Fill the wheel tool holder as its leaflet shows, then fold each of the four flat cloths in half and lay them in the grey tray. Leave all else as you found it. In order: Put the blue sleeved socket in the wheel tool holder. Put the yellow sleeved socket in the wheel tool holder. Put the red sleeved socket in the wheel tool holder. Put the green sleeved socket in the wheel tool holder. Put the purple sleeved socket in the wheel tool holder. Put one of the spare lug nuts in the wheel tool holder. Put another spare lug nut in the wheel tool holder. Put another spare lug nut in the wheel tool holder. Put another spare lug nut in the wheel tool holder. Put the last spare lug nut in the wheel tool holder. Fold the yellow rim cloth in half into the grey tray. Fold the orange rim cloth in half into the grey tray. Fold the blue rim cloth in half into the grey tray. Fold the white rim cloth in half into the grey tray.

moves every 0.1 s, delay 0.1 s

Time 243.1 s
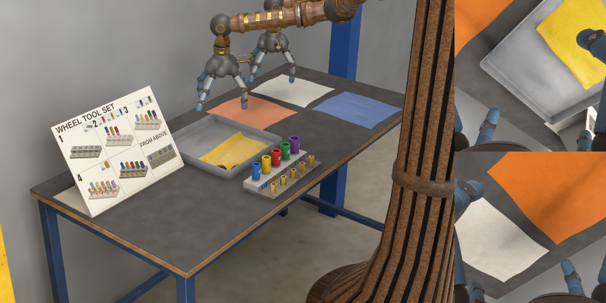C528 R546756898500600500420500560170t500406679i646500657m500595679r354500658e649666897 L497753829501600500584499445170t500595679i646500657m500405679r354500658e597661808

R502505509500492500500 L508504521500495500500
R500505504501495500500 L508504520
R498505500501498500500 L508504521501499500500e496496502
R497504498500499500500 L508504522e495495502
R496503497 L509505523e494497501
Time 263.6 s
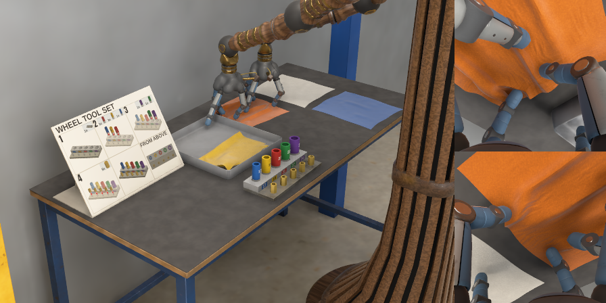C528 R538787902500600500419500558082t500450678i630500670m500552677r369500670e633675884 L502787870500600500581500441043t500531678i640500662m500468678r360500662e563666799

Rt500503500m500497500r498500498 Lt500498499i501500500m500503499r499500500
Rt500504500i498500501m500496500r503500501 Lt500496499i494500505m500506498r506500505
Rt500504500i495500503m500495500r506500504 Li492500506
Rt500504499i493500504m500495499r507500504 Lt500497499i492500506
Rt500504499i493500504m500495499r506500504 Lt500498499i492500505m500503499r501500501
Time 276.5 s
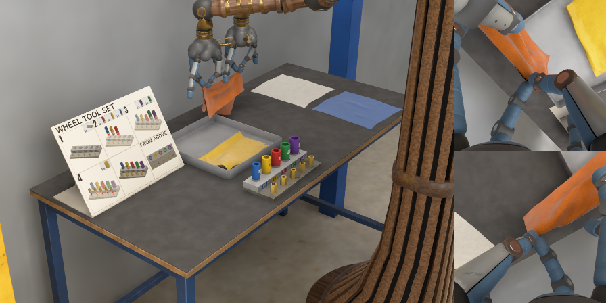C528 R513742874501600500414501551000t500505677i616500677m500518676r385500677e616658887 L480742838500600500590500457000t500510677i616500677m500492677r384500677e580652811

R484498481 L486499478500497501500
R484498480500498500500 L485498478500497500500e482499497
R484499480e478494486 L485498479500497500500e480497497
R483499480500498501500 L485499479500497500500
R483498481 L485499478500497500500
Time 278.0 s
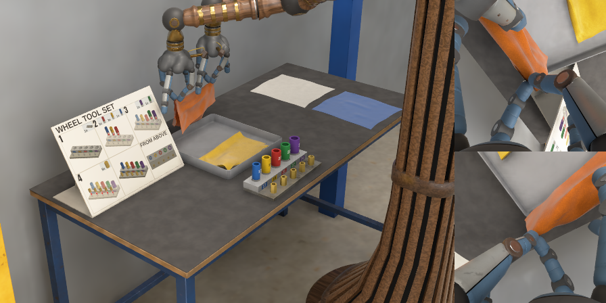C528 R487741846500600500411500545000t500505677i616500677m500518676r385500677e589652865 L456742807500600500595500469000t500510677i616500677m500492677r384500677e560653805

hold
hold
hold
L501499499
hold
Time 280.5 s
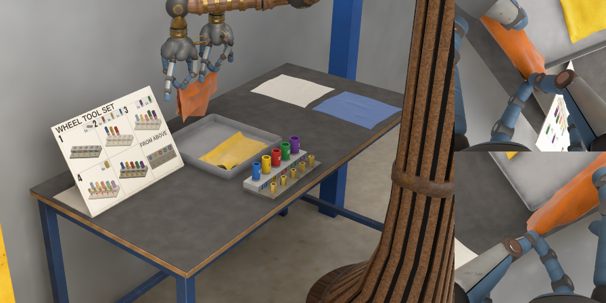C528 R492730847499600500411499545000t500505677i616500677m500518676r385500677e593650872 L461730808499600500595501469000t500510677i616500677m500492677r384500677e565648809

R525496504e515502515 L524495504
R525498503500500499500 L525498503500501499500
R524499503 L525499503500502499500
R524500503 L524500502
R524500503 L524500502499501500500e518500503
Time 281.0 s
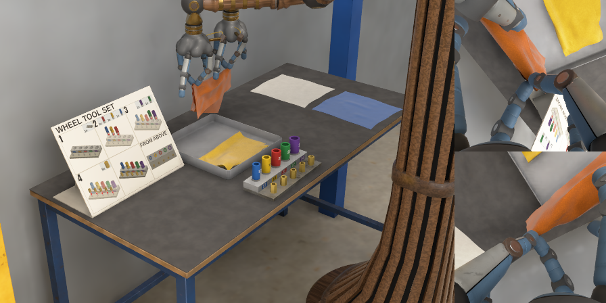C528 R505728850499600500411500545000t500505677i616500677m500518676r385500677e604652881 L474728811499600501594501466000t500510677i616500677m500492677r384500677e578649812

R524500502 L524499502499502500500
R524499502 L525499503500502499500
R525499503 L525500503500501499500
R524499502e517502510 L524500502500501500500
R524500502 L524499502500502500500
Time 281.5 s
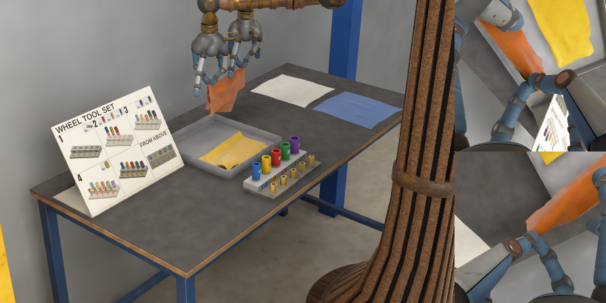C528 R518728852499600500411500545000t500505677i616500677m500518676r385500677e615657888 L487728813500600500593500464000t500510677i616500677m500492677r384500677e591650813

R524499502 L524499502
R524500502 L524499502500502499500
R523499502 L524500502e517497500
R523499502 L523500502500501500500
R524499502 L523499503500502500500
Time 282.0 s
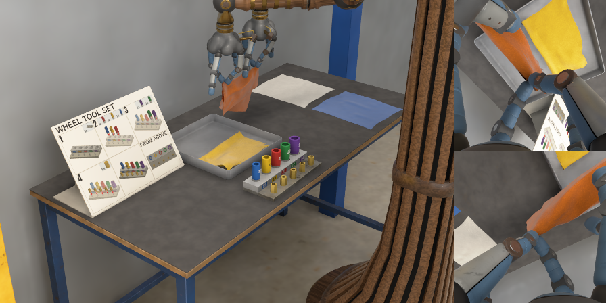C528 R530728854499600500411500545000t500505677i616500677m500518676r385500677e627659893 L499728815500600500592500461000t500510677i616500677m500492677r384500677e604651813

R524500502 L524499502
R524499502 L524500502500501499500
R524499502e518500507 L524500502500502499500
R524500502 L524499502
R523499502 L524499502500502500500
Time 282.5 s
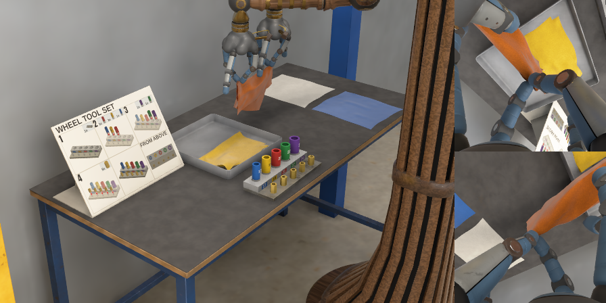C528 R543728856499600500411500545000t500505677i616500677m500518676r385500677e639661897 L512728817500600500591500458000t500510677i616500677m500492677r384500677e616651811

R524499502 L524499502
R524499502 L524500502500501500500
R523500502501499499500 L524500502500502499500e518496496
R523500502 L524500502e517495496
R523499503 L523499503e518496495
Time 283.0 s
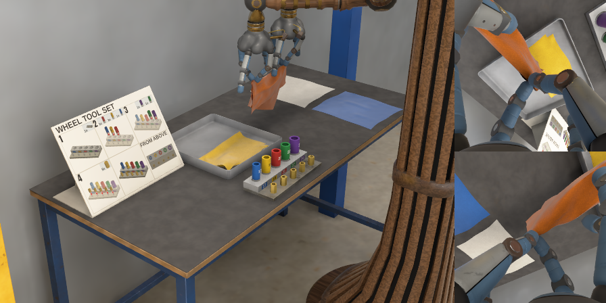C528 R558728859500600501410500544000t500505677i616500677m500518676r385500677e652663900 L527728820500600500589500455000t500510677i616500677m500492677r384500677e629650808

R524499502 L523499502e519499493
R524499502 L524499502e519498493
R524499502 L524500502e519496493
R524499502 L524500502e519496493
R523500502 L524499502e518497492
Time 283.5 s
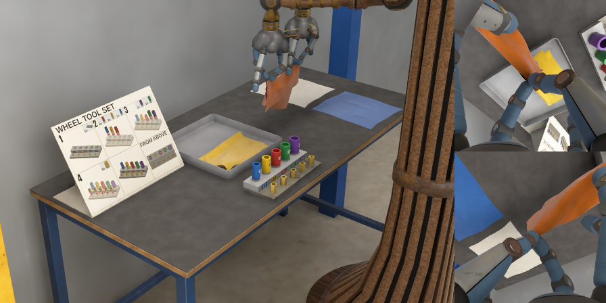C528 R571728861500600501410500544000t500505677i616500677m500518676r385500677e665663901 L540728822500600500589500455000t500510677i616500677m500492677r384500677e641649804

R523501502 L524500502e517497492
R523502502 L523502502e516497492
R523505502 L522505501e516499491
R518510501 L518511501e512503491
R513516500 L513516500e507507492
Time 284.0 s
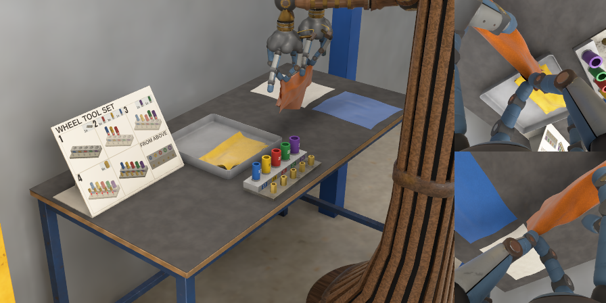C528 R584730863500600501410500544000t500505677i616500677m500518676r385500677e678663901 L553730824500600500589500455000t500510677i616500677m500492677r384500677e652647798

R507517499 L507517499e502507495
R502515498 L502516498e499506498
R500512498 L500513498e498505499
R500508499 L500508498e498505499
L501503498e499502500
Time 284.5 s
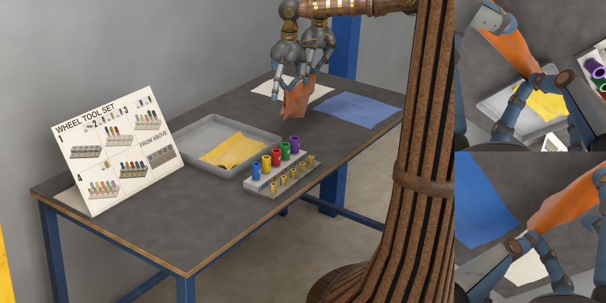C528 R586739863500600501410500544000t500505677i616500677m500518676r385500677e683665899 L555739824500600500589500455000t500510677i616500677m500492677r384500677e654651796

R501500498 Le499500501
hold
hold
hold
hold
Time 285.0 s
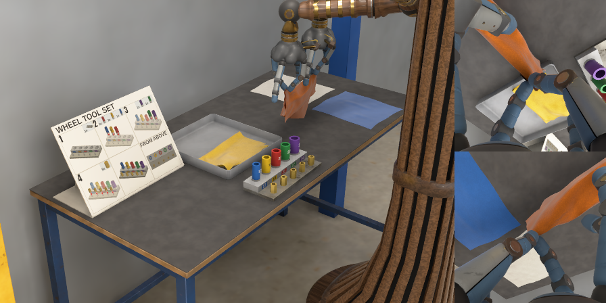C528 R586739863500600501410500544000t500505677i616500677m500518676r385500677e683666899 L556739824500600500589500455000t500510677i616500677m500492677r384500677e654651795

R499499498 L499500499
R499499497 L499500498
L499499498
hold
hold
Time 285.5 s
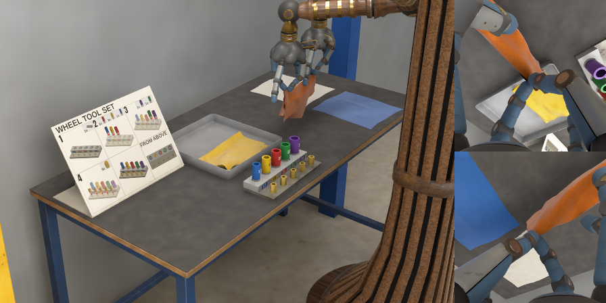C528 R586739863500600501410500544000t500505677i616500677m500518676r385500677e682666899 L555739824500600500589500455000t500510677i616500677m500492677r384500677e654651795

R500499499
hold
R500500499
R500501498 L500501498
R500503498 L500504498
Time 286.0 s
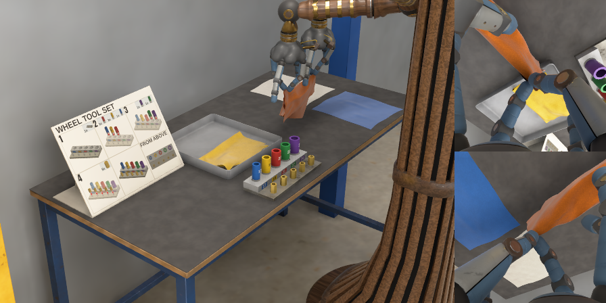C528 R586740863500600501410500544000t500505677i616500677m500518676r385500677e682666899 L555739824500600500589500455000t500510677i616500677m500492677r384500677e654651796

R500505499 L500506499500500501500
R499507500499501500500 L499507499
R498508501 L498509500
R498509502 L497510500
R497510502 L496510501
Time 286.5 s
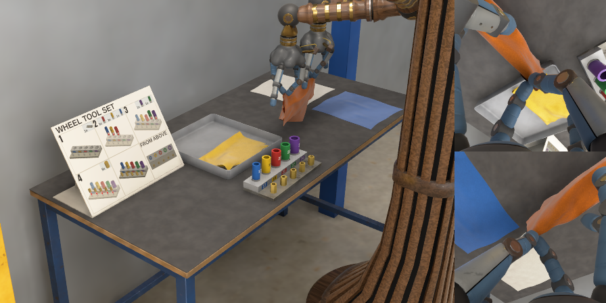C528 R585744863501600499411501545000t500505677i616500677m500518676r385500677e682667898 L554744824500600500589500455000t500510677i616500677m500492677r384500677e653654795

R495510503 L495510502
R493509505 L493510504
R491509506 L491509506
R490509506e492500501 L490509507
R489509507e492499501 L489509507
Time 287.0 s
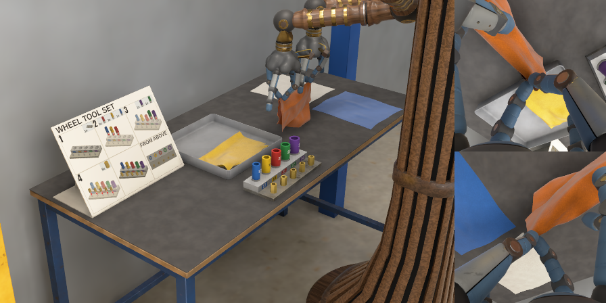C528 R581750867501600499411501545000t500505677i616500677m500518676r385500677e680669897 L550750827500600500589500455000t500510677i616500677m500492677r384500677e648657796

R488509509e491501500 L488509508
R488509508e491502500 L488509509
R488509508e491502499 L488509509
R488509508e491502499 L488509508
R488510508e490502499 L489510508
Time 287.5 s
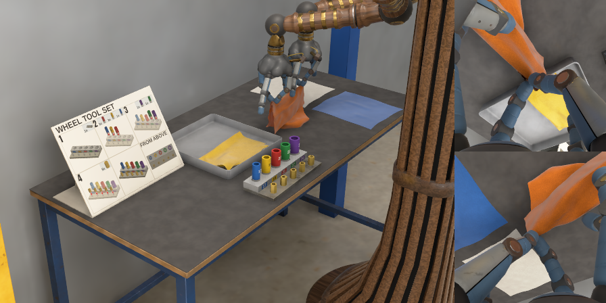C528 R575755872501600499411501545000t500505677i616500677m500518676r385500677e675670897 L544755833500600500589500455000t500510677i616500677m500492677r384500677e640659799

R489510508e490502499 L489511508
R489510508e490502499 L489510508
R489511508e490503498 L489511507
R489511508e490503498 L488511508
R488511508e489502498 L488511508
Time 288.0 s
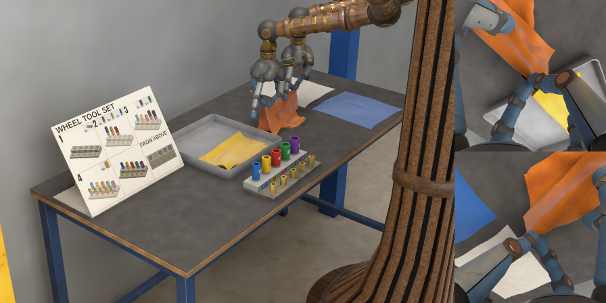C528 R568762877501600499411501545000t500505677i616500677m500518676r385500677e669671896 L537762838500600500589500455000t500510677i616500677m500492677r384500677e632662801

R488512508e488502498 L488512508
R488512508 L488512508
R488512508 L488511508
R488511509 L489510509
R488511509 L489510509
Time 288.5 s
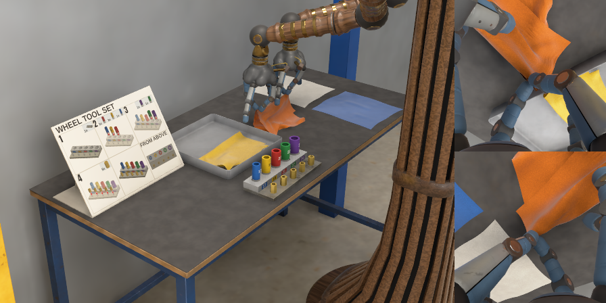C528 R561769882501600499411501545000t500505677i616500677m500518676r385500677e662672895 L530769843500600499589500455000t500510677i616500677m500492677r384500677e622665803

R488511509 L487511509e477501504
R488512509 L487511509
R487512510 L487511509
R487512510 L487511509
R487512509501500501500 L487510509
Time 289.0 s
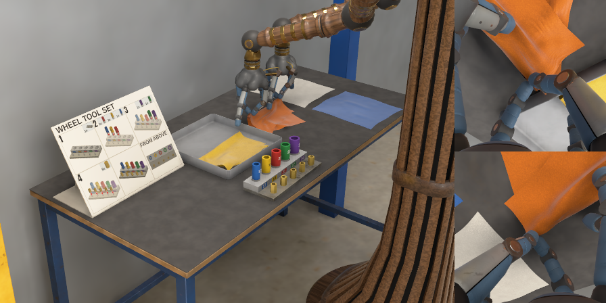C528 R554776889501600499411501545000t500505677i616500677m500518676r385500677e654674892 L523775849500600499589500455000t500510677i616500677m500492677r384500677e611666804

R487511509 L487508509
R488509508e481499497 L488507509
R489508507e482498497 L489506508
R490506507 L490504507
R492504506 L492502505
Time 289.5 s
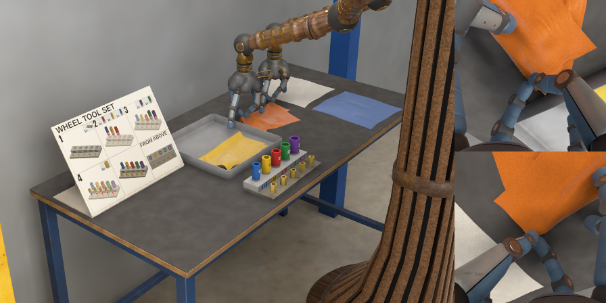C528 R547782894501600500411501545000t500505677i616500677m500518676r385500677e645674890 L516780855500600499589500455000t500510677i616500677m500492677r384500677e599667804

R494503504 L494501503
R496501502 L496500502
R498500501 L497500501
hold
hold
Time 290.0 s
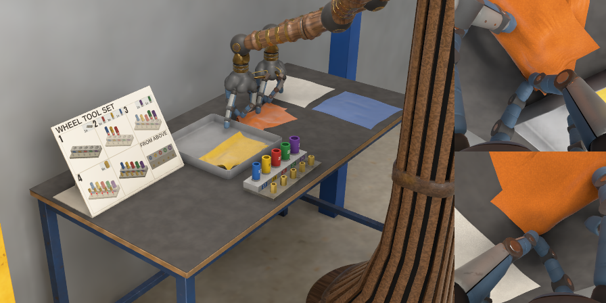C528 R544784896500600500411500545000t500505677i616500677m500518676r385500677e641674889 L513781857500600500589500455000t500510677i616500677m500492677r384500677e594667804

hold
hold
hold
L501498499
R501499499
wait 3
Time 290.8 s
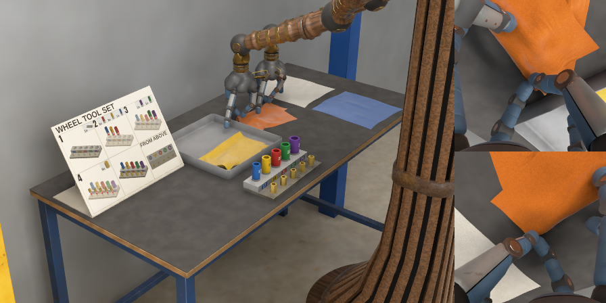C528 R544784896500600500411500545000t500505677i616500677m500518676r385500677e641674889 L513781857500600500589500455000t500510677i616500677m500492677r384500677e594667804

Rt500514491i504500498m500477485r496500499
Rt500492500i516500491m500496495r486500493
Rt500467503i517500490m500516502r476500486
Rt500459502i520500487m500523504r479500486
Ri518500487r484500489
Rt500484499i512500491r490500492
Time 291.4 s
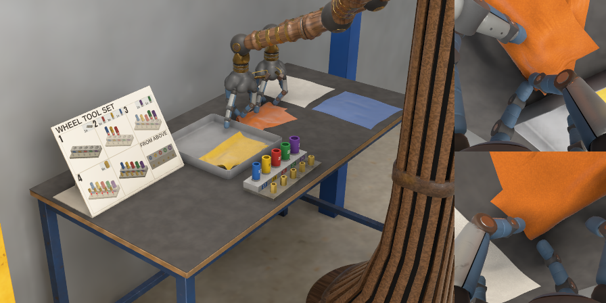C528 R544784896500600500411500545043t500470679i636500665m500533678r362500663e641674889 L513781857500600500589500455000t500510677i616500677m500492677r384500677e594667804

Ri506500495
Rt500498500i502500498
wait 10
R500498498
R501496498500500501500
R502495498501500502500
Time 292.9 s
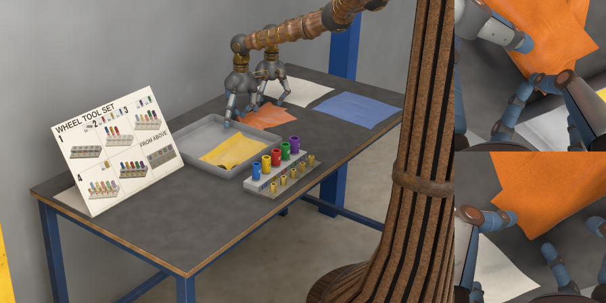C528 R544784896500600500411500545059t500460679i646500658m500539679r354500657e641674889 L513781857500600500589500455000t500510677i616500677m500492677r384500677e594667804

R503494498501500502500
R504494497502500503500
R507494495502500504500
R509496495502500504500
R510498495502500504500
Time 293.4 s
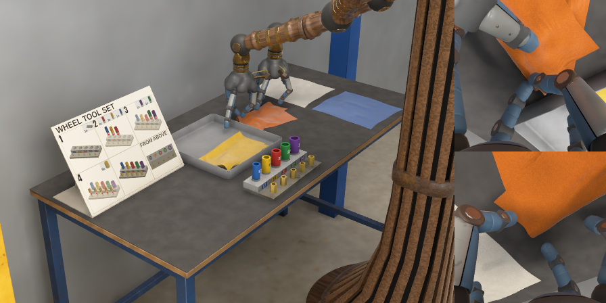C528 R546781895495600502411494545059t500460679i646500658m500539679r354500657e648675890 L513781857500600500589500455000t500510677i616500677m500492677r384500677e594667804

R509499495502500503500e513501502
R508499496502500503500
R506499496
R504500497501499502500
R503499498
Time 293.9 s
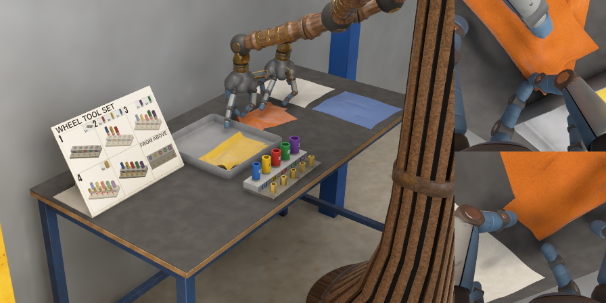C528 R551781894489599506412488545059t500460679i646500658m500539679r354500657e657676891 L513781857500600500589500455000t500510677i616500677m500492677r384500677e594667804

R502499498
hold
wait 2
R500500499
R500502499
R499504498
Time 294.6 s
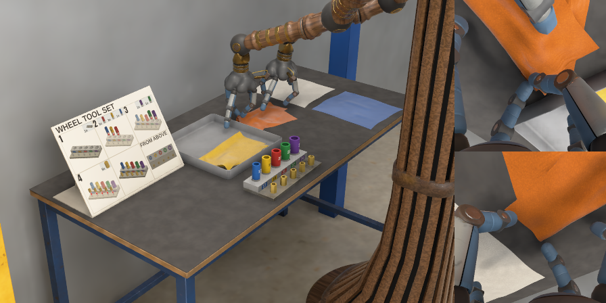C528 R551781894488599506411486544059t500460679i646500658m500539679r354500657e658677891 L513781857500600500589500455000t500510677i616500677m500492677r384500677e594667804

R499505498500501500500
R499505498
R499505498
R499504499
R499502499
